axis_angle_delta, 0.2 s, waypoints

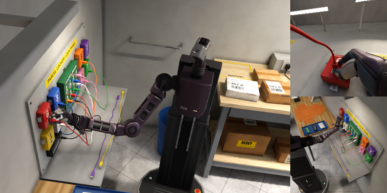R 483 -617 1170, 80 -59 4, -6 -1 100, 0, tips 16 31 103, 14 49 105, 6 38 53, -9 36 47, -19 35 43. Base. Camera 1429 54 2152, -79 -18 -59, -28 96 8

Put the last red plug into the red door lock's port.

position: 0.1 0.1 -0.3; rotation: 0.84 0.28 -0.47 0.8; gripper: 0.0; thumb: 0.0 0.2 -0.1; index: 0.0 -0.2 -0.1; middle: 0.0 0.0 0.0; ring: 0.0 0.0 0.0; little: 0.1 -0.1 0.1
base: 0.0 0.0 0.0
